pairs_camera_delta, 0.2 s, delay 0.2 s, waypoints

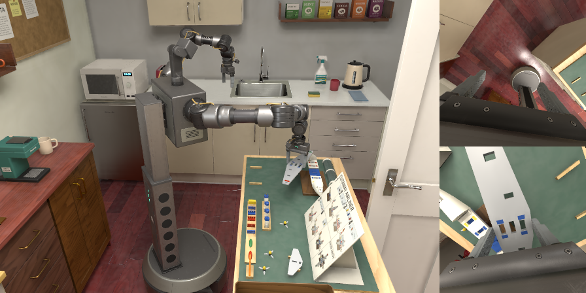R 399 87 1806, 2 89 46, -85 -23 47, 78. L 55 -425 2321, 2 89 46, 44 40 -80, 110. Base. Camera 1080, -2 -89 -46

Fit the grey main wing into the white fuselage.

R: position x=+38 y=-21 z=-1 rotation rx=+0.4 ry=+21.1 rz=+10.6 grip=-9 | L: position x=-2 y=+0 z=+0 | base forward=+0 left=+0 turn_left=+0.0
